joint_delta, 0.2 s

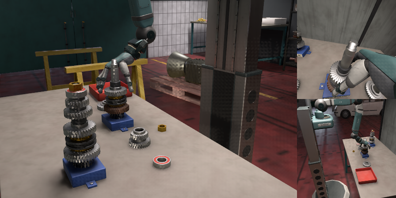R joints 5 78 114 -55 37, 512 -8 914, 23 35 -91, 83 -56 0, 95, tips 15 -8 124, 21 101 126, 4 102 126. Torso joints 936. Base. Camera 983 873 1201, -54 -78 -31, -82 58 -2

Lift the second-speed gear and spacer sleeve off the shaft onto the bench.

R492501493506500499t500500500i500501500m500500500 B500500500
